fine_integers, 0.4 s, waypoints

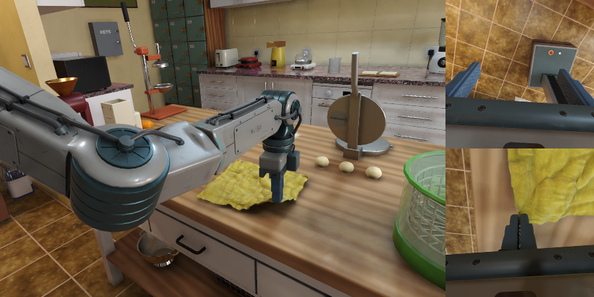R 469 -704 64, 0 -1 -100, 100 -7 0, 2. L 450 377 336, 0 0 -100, 0 -100 0, 110. Camera -95 -826 427, 84 38 -38, 38 -92 -6
46893,-70353,6375,22968,21344,-25,166,44966,37746,33628,-31408,-10,-7,11000

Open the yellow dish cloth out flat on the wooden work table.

43755,-70573,2375,22433,21965,-20,20,45060,37801,33568,-31412,-3,-14,11000
